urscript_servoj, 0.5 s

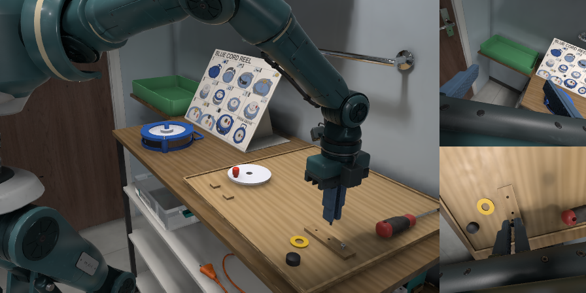R joints 46 115 -98 81 -58 48 -93, 103 -704 75, 0 -1 -100, 71 -71 0, 7. L joints 30 82 -2 137 -111 56 36, 450 265 417, 87 -32 -38, -34 -94 -1, 110. Torso joints 383. Base. Camera -541 -697 459, 88 30 -38, 32 -95 0
servoj([0.8095, 2.0133, -1.7184, 1.4120, -1.0048, 0.8349, -1.6319]) # right
rq_move(238) # right
servoj([0.5151, 1.4251, -0.0351, 2.3933, -1.9441, 0.9803, 0.6287]) # left
rq_move(0) # left
set_torso([0.383])
set_base([0.000, 0.000, 0.0000])

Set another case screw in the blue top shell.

servoj([0.7316, 2.0718, -1.4860, 1.6806, -1.1907, 0.8849, -1.6500]) # right
rq_move(255) # right
servoj([0.5171, 1.4245, -0.0367, 2.3932, -1.9442, 0.9811, 0.6286]) # left
set_base([0.000, 0.000, -0.0002])
